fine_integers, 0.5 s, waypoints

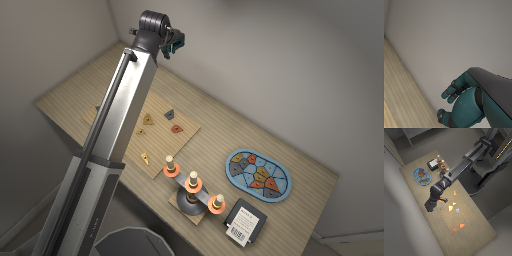R 748 430 361, 0 0 -100, 85 52 0, 19, tips 15 31 122, 23 65 123, 6 65 123, -9 32 78, -18 32 70. Base. Camera 375 -130 971, 32 37 -87, 76 -65 1
74827,42986,36132,-15390,-27376,-57,1946,1536,3062,12204,2329,6509,12309,619,6508,12319,-907,3163,7843,-1810,3191,7016,0,0,0

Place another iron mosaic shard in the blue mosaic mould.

67712,53427,33867,-20378,-23906,-47,2006,1558,3115,12205,2332,6513,12309,618,6514,12317,-912,3149,7771,-1835,3226,7029,2,-8,0
